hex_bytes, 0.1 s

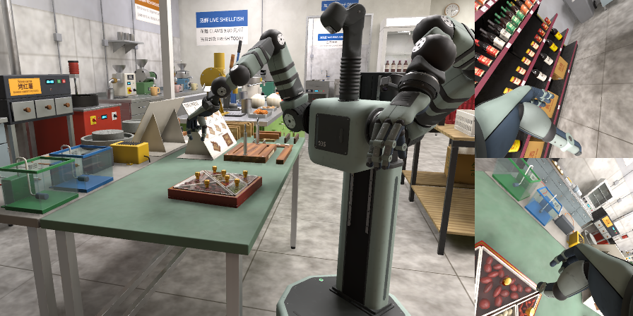R -144 228 1263, 0 100 0, -88 0 48, 22, tips 13 15 104, 13 63 106, 5 37 62, -8 34 55. L 263 148 615, -1 100 0, 77 1 64, 81, tips 13 10 103, 18 -89 104, 3 -89 105, -11 -90 102. Base. Camera 411, 0 23 97, 100 0 0

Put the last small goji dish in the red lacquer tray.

80180F7F8800800800B85800800800800800800800800800800800800800800800800800800000800800800800800800800800800800800800800800800
